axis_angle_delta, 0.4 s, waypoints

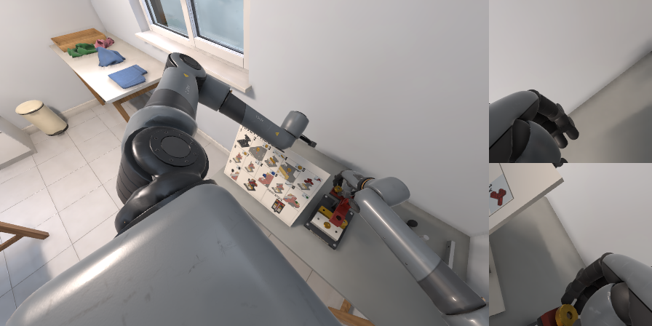R 585 36 926, 0 0 -100, 71 71 0, 23, tips 16 27 123, 25 67 124, 6 67 124, -13 40 66. L 577 320 975, -7 18 -98, -94 -34 1, 35, tips 16 -21 124, 26 -72 125, 6 -73 125, -13 -40 67. Base. Head 50 55. Camera 97 55 1534, 37 44 -82, 77 -64 0

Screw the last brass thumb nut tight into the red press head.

right position: 0.0 0.1 0.1; rotation: 0.01 0.00 -1.00 16.0; gripper: 0.3; thumb: 0.4 3.2 -1.2; index: -0.1 -1.7 -0.5; middle: 0.0 -1.5 -0.6; ring: 0.0 0.0 -0.5
left position: -0.1 0.0 0.1; gripper: 3.4; thumb: 0.0 0.0 0.0; index: 0.0 0.0 0.0; middle: 0.0 0.0 0.0; ring: 0.0 0.0 0.0
base: 0.0 0.0 0.0
